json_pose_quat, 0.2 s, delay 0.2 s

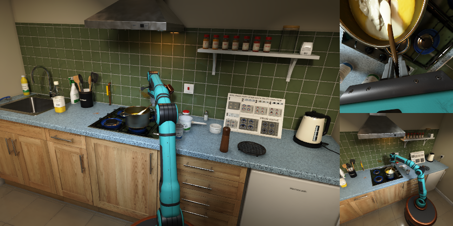R 536 549 169, 0 0 -100, 44 90 0, 13. Base. Camera -687 -525 720, 75 56 -36, 60 -80 3
{"arm": {"position": [0.536, 0.549, 0.169], "rotation": [0.000, 0.226, 0.974, -0.001], "gripper": 0.013}, "base": [0.000, 0.000, 0.000]}

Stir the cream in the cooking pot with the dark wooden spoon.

{"arm": {"position": [0.536, 0.548, 0.169], "gripper": 0.000}}
